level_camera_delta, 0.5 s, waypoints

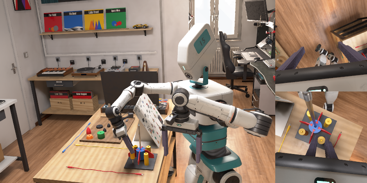R -85 789 1354, 35 94 2, 4 0 -100, 24. L 142 607 971, 0 100 1, -88 0 48, 128. Base. Camera 890, -2 31 95, 100 7 0

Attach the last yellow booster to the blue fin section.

R500508501500500500476 L500501500500501500500 B500500500
